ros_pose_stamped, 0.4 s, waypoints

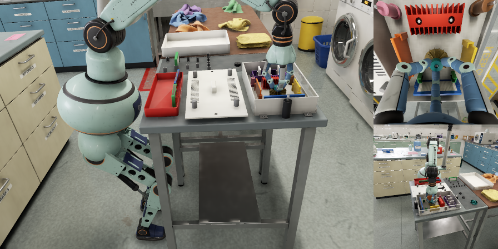R 569 -177 43, 0 0 -100, 82 -57 0, 20, tips 0 -17 146, 17 10 147, -14 8 146. Base. Camera 277 -1119 513, -3 84 -54, 100 -1 -7
pose: {position: {x: 0.5693, y: -0.1770, z: 0.0427}, orientation: {x: 0.885, y: 0.466, z: 0.002, w: 0.000}}
gripper: {position: 0.0197}
thumb: {thumb_x: 0.0000, thumb_y: -0.0175, thumb_z: 0.1464}
index: {index_x: 0.0175, index_y: 0.0099, index_z: 0.1473}
middle: {middle_x: -0.0139, middle_y: 0.0079, middle_z: 0.1459}
base: {forward: 0.0000, left: 0.0000, turn_left: 0.000}

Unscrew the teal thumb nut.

pose: {position: {x: 0.5715, y: -0.1744, z: 0.0430}, orientation: {x: 0.585, y: 0.811, z: 0.001, w: 0.000}}
gripper: {position: 0.0043}
thumb: {thumb_x: 0.0000, thumb_y: -0.0070, thumb_z: 0.1417}
index: {index_x: 0.0045, index_y: -0.0042, index_z: 0.1392}
middle: {middle_x: -0.0011, middle_y: 0.0082, middle_z: 0.1407}
base: {forward: -0.0002, left: 0.0002, turn_left: 0.000}
